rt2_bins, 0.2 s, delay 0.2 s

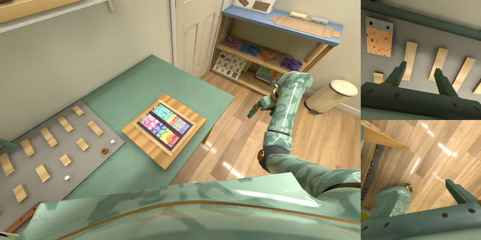R 439 -457 15, 0 0 -100, 0 -100 0, 110. L 350 676 60, 0 0 -100, 71 -71 0, 65. Base. Camera 144 -7 531, 51 -6 -86, -11 -99 0

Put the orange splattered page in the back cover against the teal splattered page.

0 128 128 128 128 128 128 0 111 155 126 128 128 128 104 128 128 128
